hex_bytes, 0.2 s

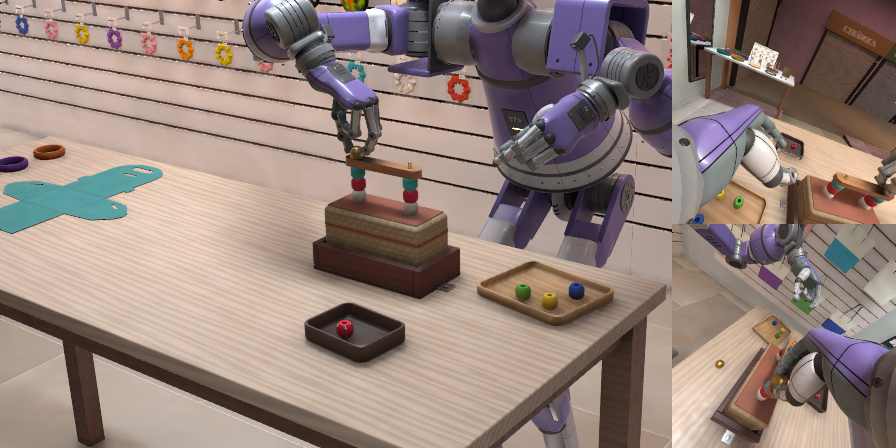R 6 532 1696, 0 100 1, 79 0 -61, 14, tips 15 32 124, 24 61 125, 6 62 125, -10 40 60. L 220 510 1557, -78 57 25, 30 0 95, 22, tips 15 -21 124, 15 -73 125, 6 -43 74, -10 -40 66. Base. Camera 736, -2 36 93, 100 5 0

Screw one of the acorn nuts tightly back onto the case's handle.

8008008007FB7E8A70FED8008208007FE7EF7FF7FF7F17FF8008077F4800800800800800800C61800800800800800800800800800800800800800800800
